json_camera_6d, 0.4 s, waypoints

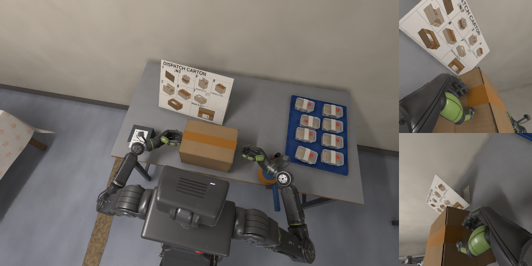R 224 93 1079, -97 -21 11, 21 -59 78, 35, tips 15 22 124, 21 72 125, 4 72 125, -12 73 122, -28 75 109. L -99 33 1127, 97 21 -11, -23 73 -64, 37, tips 15 -21 124, 21 -72 125, 5 -73 125, -13 -73 122, -28 -75 109. Base. Camera 1977, 0 -43 -90
{"right": {"position": [0.224, 0.093, 1.079], "rotation": [0.100, -0.781, -0.616, 0.213, -0.588, 0.780], "gripper": 0.035, "thumb": [0.015, 0.022, 0.124], "index": [0.021, 0.072, 0.125], "middle": [0.004, 0.072, 0.125], "ring": [-0.012, 0.073, 0.122], "little": [-0.028, 0.075, 0.109]}, "left": {"position": [-0.099, 0.033, 1.127], "rotation": [0.057, -0.649, -0.758, -0.230, 0.731, -0.643], "gripper": 0.037, "thumb": [0.015, -0.021, 0.124], "index": [0.021, -0.072, 0.125], "middle": [0.005, -0.073, 0.125], "ring": [-0.013, -0.073, 0.122], "little": [-0.028, -0.075, 0.109]}, "base": [0.000, 0.000, 0.000]}

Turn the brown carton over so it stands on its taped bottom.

{"right": {"position": [0.205, 0.098, 1.093], "rotation": [0.051, -0.650, -0.758, 0.230, -0.731, 0.642], "gripper": 0.035, "thumb": [0.015, 0.022, 0.125], "index": [0.021, 0.072, 0.125], "middle": [0.004, 0.073, 0.125], "ring": [-0.012, 0.073, 0.122], "little": [-0.027, 0.075, 0.109]}, "left": {"position": [-0.096, 0.035, 1.128], "rotation": [0.057, -0.649, -0.759, -0.230, 0.731, -0.642], "gripper": 0.037, "thumb": [0.015, -0.021, 0.124], "index": [0.021, -0.072, 0.125], "middle": [0.004, -0.073, 0.125], "ring": [-0.013, -0.073, 0.122], "little": [-0.028, -0.075, 0.109]}, "base": [0.000, 0.000, 0.000]}
